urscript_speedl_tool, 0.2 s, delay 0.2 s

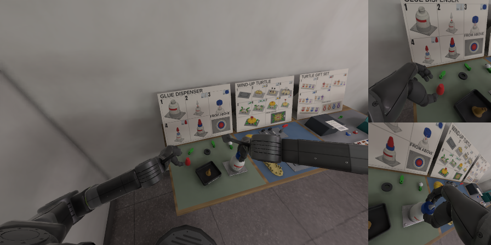R 243 475 302, -1 100 0, 40 0 92, 29, tips 13 26 124, 24 70 125, 6 70 124, -10 43 56, -22 42 51. L -25 519 316, 56 81 18, 31 0 -95, 42, tips 15 -19 125, 24 -76 125, 6 -75 126, -10 -40 66, -21 -39 60. Base. Camera 581, -1 67 74, 100 1 0

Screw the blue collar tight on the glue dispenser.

speedl(in_tool([0.007, -0.005, 0.001, 0.02, 0.01, 2.06]), a=5) # right
rq_move(217) # right
set_thumb([0.000, 0.000, 0.000]) # right
set_index([0.000, 0.000, 0.000]) # right
set_middle([0.000, 0.000, 0.000]) # right
set_ring([0.000, 0.000, 0.000]) # right
set_little([0.000, 0.000, 0.000]) # right
speedl(in_tool([-0.001, -0.001, 0.000, 0.00, 0.00, 0.00]), a=5) # left
rq_move(145) # left
set_thumb([0.000, 0.000, 0.000]) # left
set_index([0.000, 0.000, 0.000]) # left
set_middle([0.000, 0.000, 0.000]) # left
set_ring([0.000, 0.000, 0.000]) # left
set_little([0.000, 0.000, 0.000]) # left
set_base([0.000, 0.000, 0.00])
